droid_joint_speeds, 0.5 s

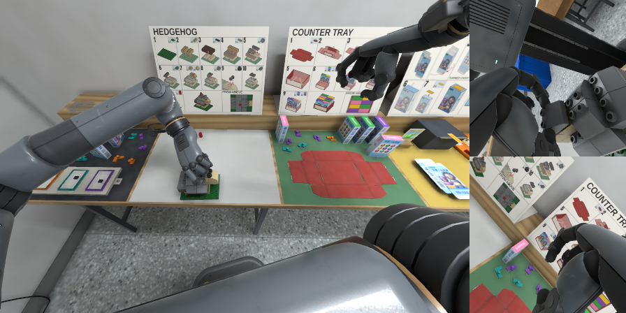R joints 124 135 -91 140 101 -81 30, 398 -378 304, -1 -1 -100, 100 1 -1, 23, tips 17 19 108, 26 74 109, 6 44 74, -13 40 66. L joints 66 48 -54 106 133 -92 -116, 403 0 97, -11 -48 -87, 99 -3 -11, 14, tips 16 -25 107, 26 -67 109, 6 -45 64, -14 -43 56. Torso joints 523. Head -14 51. Camera 124 -19 493, 61 -15 -77, -24 -97 0

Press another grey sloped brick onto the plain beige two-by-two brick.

[0.00, -0.01, 0.00, -0.01, 0.00, 0.00, 0.00, 0.75, 0.000, 0.000, 0.000, 0.000, 0.000, 0.000, 0.000, 0.000, 0.000, 0.000, 0.000, 0.000, -0.03, -0.03, -0.03, -0.02, -0.04, 0.00, -0.03, 1.00, 0.004, -0.001, 0.000, 0.000, 0.003, -0.001, 0.000, 0.000, 0.000, 0.000, 0.000, 0.000, -0.001, 0.00, 0.00]
